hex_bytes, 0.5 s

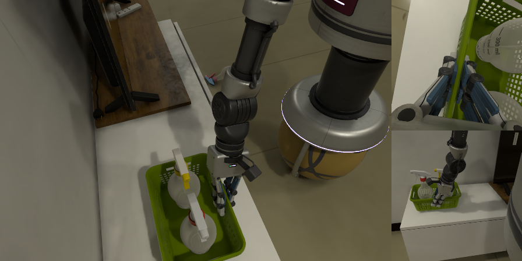R 21 651 293, -12 90 -42, -93 -25 -27, 5. Camera 715, -5 77 63, 100 7 0

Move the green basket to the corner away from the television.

7F67F586C800800800FEF
